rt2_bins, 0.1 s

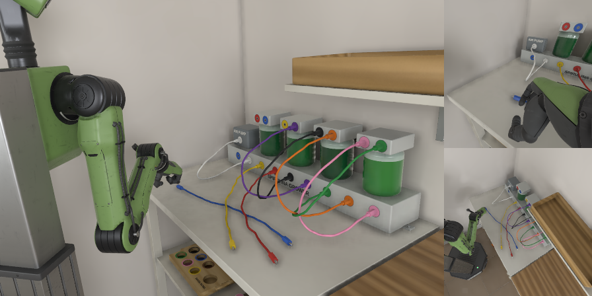R 427 -152 47, 26 37 -89, 84 -55 2, 14, tips 18 27 106, 17 67 108, 6 43 74, -10 40 66. Base. Camera -635 -639 508, 93 23 -28, 22 -97 -6

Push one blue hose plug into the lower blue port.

0 128 128 128 128 128 128 219 128 128 128 128 128 128 128 128 128 128 128 128 139 128 123
